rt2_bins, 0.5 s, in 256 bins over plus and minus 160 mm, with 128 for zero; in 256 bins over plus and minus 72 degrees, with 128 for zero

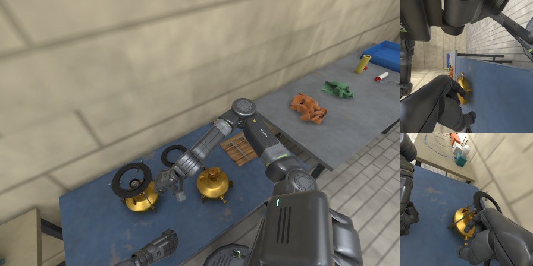R 420 -62 220, -1 0 -100, 88 47 -1, 19, tips 15 23 125, 15 70 126, 6 44 74, -10 40 66, -22 39 60. L 359 49 98, 38 -60 -70, 81 58 -6, 15, tips 15 -26 124, 15 -67 125, 6 -43 74, -10 -40 66, -21 -39 60. Base. Camera 109 138 939, 37 -56 -74, -86 -50 -5

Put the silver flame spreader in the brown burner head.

0 128 128 128 128 128 128 204 128 128 128 128 128 128 128 128 128 128 128 128 128 128 128 128 128 128 128 128 128 216 128 128 128 128 128 128 128 128 128 128 128 128 128 128 128 131 139 148
